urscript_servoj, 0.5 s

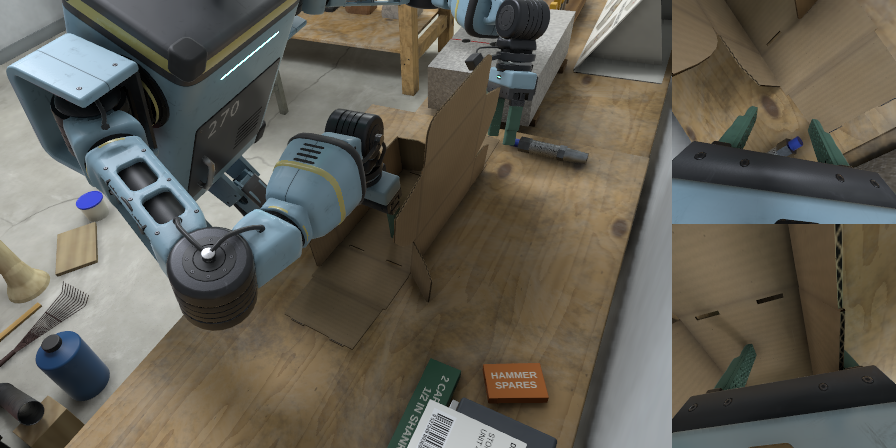R joints 105 28 -88 118 76 -86 7, 398 -51 16, 0 11 -99, -99 12 1, 83. L joints 99 51 -71 94 96 -77 72, 548 224 54, 3 -42 -91, -54 76 -37, 72. Torso joints 367. Base. Camera 726 -612 658, -42 58 -70, 87 47 -14
servoj([1.8255, 0.4859, -1.5281, 2.0644, 1.3204, -1.4986, 0.1168]) # right
rq_move(63) # right
servoj([1.7362, 0.8814, -1.2317, 1.6402, 1.6703, -1.3401, 1.2640]) # left
rq_move(88) # left
set_torso([0.367])
set_base([0.000, 0.000, 0.0000])

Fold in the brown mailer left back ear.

servoj([1.8059, 0.4897, -1.5314, 2.0285, 1.3437, -1.4818, 0.0794]) # right
rq_move(61) # right
servoj([1.6820, 0.9568, -1.2483, 1.9494, 1.5267, -1.2569, 1.3401]) # left
set_torso([0.366])
set_base([0.000, 0.000, 0.0002])
